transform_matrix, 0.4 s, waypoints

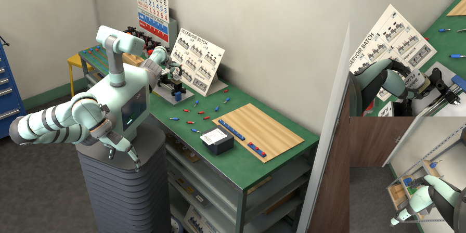R 353 -433 504, 0 0 -100, 100 0 0, 81, tips 13 -10 103, 18 89 104, 3 90 105. L -46 602 132, 0 0 -100, -39 -92 0, 40, tips 12 -13 104, 19 -66 105, 6 -66 105. Base. Camera 901 -1059 1284, -40 69 -60, 88 48 -4
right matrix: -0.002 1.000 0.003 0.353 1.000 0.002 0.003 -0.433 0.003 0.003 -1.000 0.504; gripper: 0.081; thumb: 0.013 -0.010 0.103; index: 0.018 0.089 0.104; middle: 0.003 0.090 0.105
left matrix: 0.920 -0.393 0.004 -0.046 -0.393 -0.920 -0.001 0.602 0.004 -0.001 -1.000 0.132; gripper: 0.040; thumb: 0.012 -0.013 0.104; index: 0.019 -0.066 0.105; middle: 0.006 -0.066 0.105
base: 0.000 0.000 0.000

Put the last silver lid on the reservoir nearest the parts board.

right matrix: -0.002 1.000 0.002 0.354 1.000 0.002 0.003 -0.433 0.003 0.002 -1.000 0.504
left matrix: 0.920 -0.393 0.003 -0.046 -0.393 -0.920 0.001 0.602 0.002 -0.002 -1.000 0.110; gripper: 0.025; thumb: 0.013 -0.021 0.103; index: 0.020 -0.063 0.105; middle: 0.006 -0.061 0.104
